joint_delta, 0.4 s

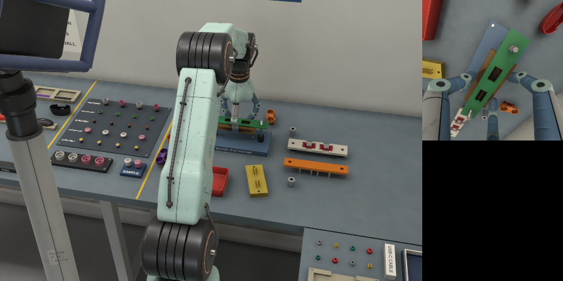R joints 21 34 77 4 59 -3, 529 -202 81, 0 0 -100, 94 -34 0, 60, tips 0 -40 147, 31 19 146, -32 19 146. Torso joints 192. Base. Camera -628 -8 1002, 76 -7 -65, -12 -99 -2

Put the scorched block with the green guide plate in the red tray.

R497433520497547508485t500508498i498494499m502494499 B500500500
